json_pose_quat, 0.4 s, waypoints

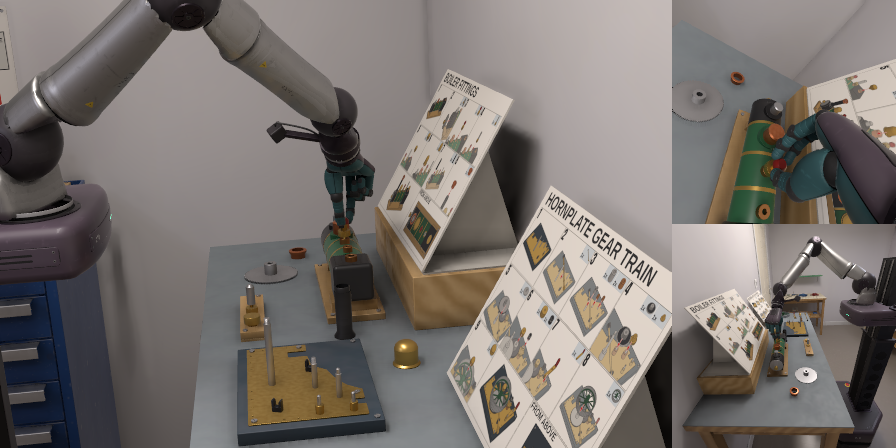R 533 199 140, -2 2 -100, 28 96 1, 9, tips 15 35 124, 24 58 125, 6 60 124, -10 43 56, -22 42 51. Base. Camera 416 -1392 584, 6 96 -27, 99 -8 -6
{"arm": {"position": [0.533, 0.199, 0.140], "rotation": [0.011, -0.140, -0.990, -0.007], "gripper": 0.009, "thumb": [0.015, 0.035, 0.124], "index": [0.024, 0.058, 0.125], "middle": [0.006, 0.060, 0.124], "ring": [-0.010, 0.043, 0.056], "little": [-0.022, 0.042, 0.051]}, "base": [0.000, 0.000, 0.000]}

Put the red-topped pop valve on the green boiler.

{"arm": {"position": [0.532, 0.200, 0.139], "rotation": [0.002, -0.475, -0.880, -0.014], "gripper": 0.000, "thumb": [0.016, 0.048, 0.120], "index": [0.022, 0.051, 0.122], "middle": [0.006, 0.053, 0.122], "ring": [-0.011, 0.043, 0.056]}}
